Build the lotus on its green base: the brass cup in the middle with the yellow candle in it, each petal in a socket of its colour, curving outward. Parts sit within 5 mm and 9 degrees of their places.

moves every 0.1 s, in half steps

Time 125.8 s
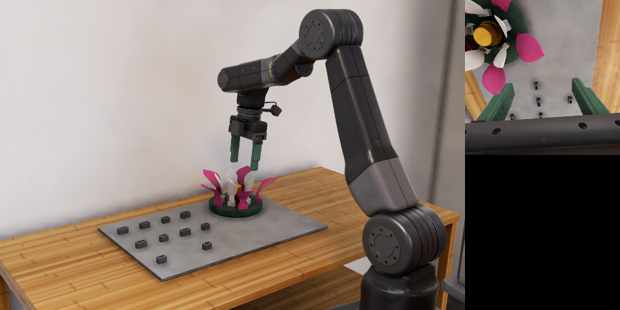C516 R512614612491600496558501419080e551521539

R587484425
R583484427
R568488441
R546492459
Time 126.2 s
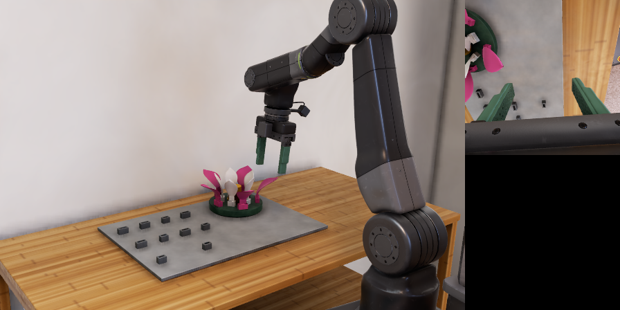C516 R528612598491600496558501419080e563512525

R524494479
R509496491
hold
hold
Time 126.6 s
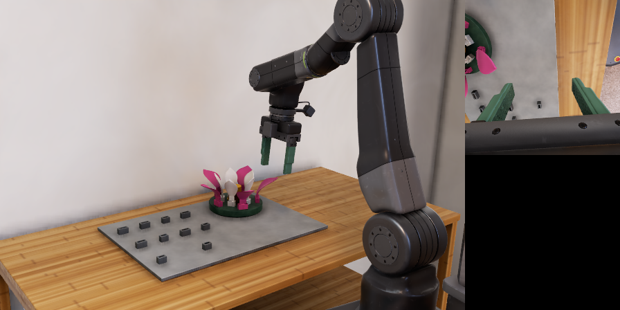C516 R530611596492600495558501419080e565510522

hold
hold
hold
hold
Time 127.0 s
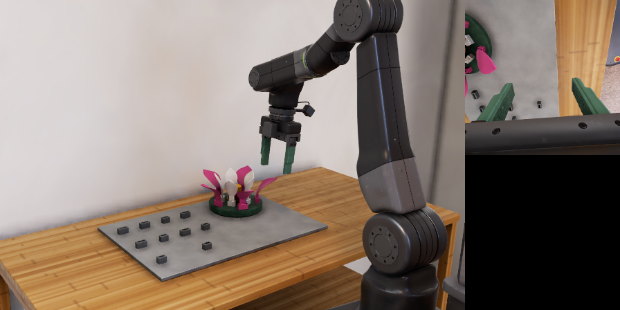C516 R530611596492600495558501419080e565511522

hold
hold
hold
hold
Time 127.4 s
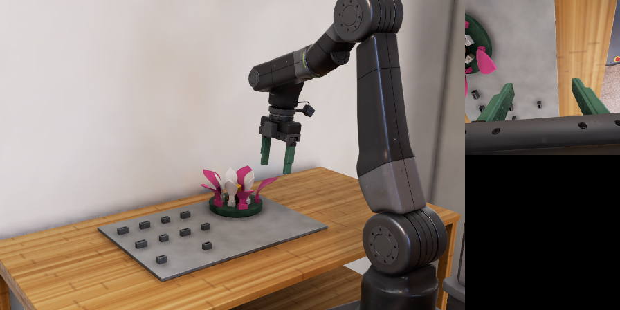C516 R530611596492600495558501419080e565511522

done
